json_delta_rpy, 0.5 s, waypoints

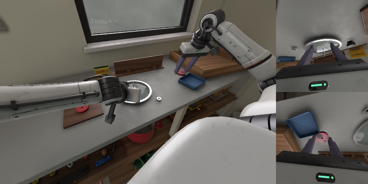R 355 -604 97, 29 -18 -94, 53 85 0, 53. L 441 -293 37, 43 -58 -69, 81 59 0, 70. Camera 131 -57 377, 57 -53 -63, -68 -73 0

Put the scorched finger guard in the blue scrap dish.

{"right": {"position": {"x": -43.9, "y": -83.9, "z": -27.4}, "rotation": {"roll": -0.1, "pitch": 0.3, "yaw": -7.2}, "grip": 0.37}, "left": {"position": {"x": -0.6, "y": 0.7, "z": -10.8}, "rotation": {"roll": 0.8, "pitch": 1.0, "yaw": 0.0}}}
